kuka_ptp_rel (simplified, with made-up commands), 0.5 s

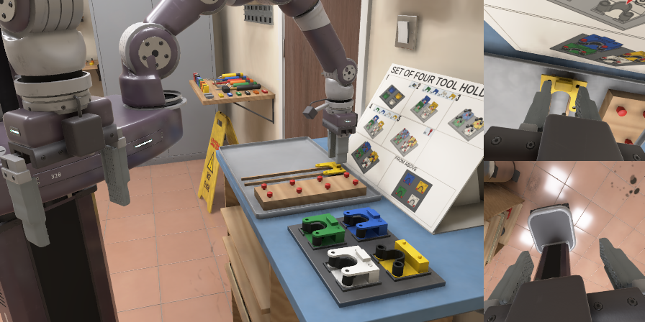R joints -7 -5 23 127 0 35 7, 311 -158 230, 0 0 -100, 0 -100 0, 94. L joints 59 47 27 72 0 34 -10, 298 585 47, 1 1 -100, 76 -65 0, 36. Torso joints 784. Base. Camera 706 -377 444, -56 74 -37, 81 59 -4

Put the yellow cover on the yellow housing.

R: PTP_REL {A1 0.07, A2 -0.01, A3 0.01, A4 0.02, A5 0.02, A6 -0.02, A7 -0.09}
L: PTP_REL {A1 0.01, A2 2.44, A3 0.24, A4 -1.48, A5 0.00, A6 -1.21, A7 -0.02}
